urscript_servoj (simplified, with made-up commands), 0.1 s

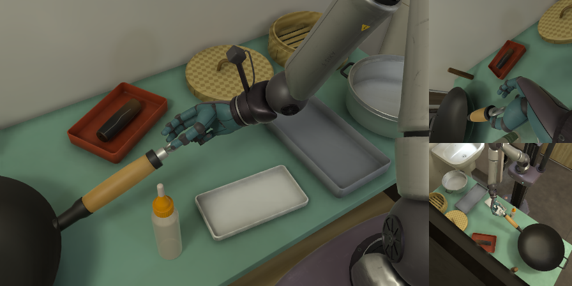R joints 33 49 22 118 97 35 -61, 509 94 1048, 1 94 -34, 85 -19 -49, 51, tips 15 13 124, 24 80 125, 6 80 125, -10 40 66, -21 39 59. Torso joints 839. Base. Camera 13 307 1620, 57 -36 -74, -52 -85 1
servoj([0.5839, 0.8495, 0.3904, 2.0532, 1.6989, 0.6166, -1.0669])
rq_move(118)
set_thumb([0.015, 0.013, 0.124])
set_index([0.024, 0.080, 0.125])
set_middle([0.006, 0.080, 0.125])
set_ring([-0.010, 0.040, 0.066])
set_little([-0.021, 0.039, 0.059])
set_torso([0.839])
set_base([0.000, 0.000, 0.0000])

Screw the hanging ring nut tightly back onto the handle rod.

servoj([0.5910, 0.8511, 0.3915, 2.0681, 1.7281, 0.6197, -1.0938])
rq_move(137)
set_thumb([0.015, 0.015, 0.124])
set_index([0.024, 0.075, 0.125])
set_middle([0.006, 0.075, 0.125])
set_little([-0.022, 0.039, 0.059])
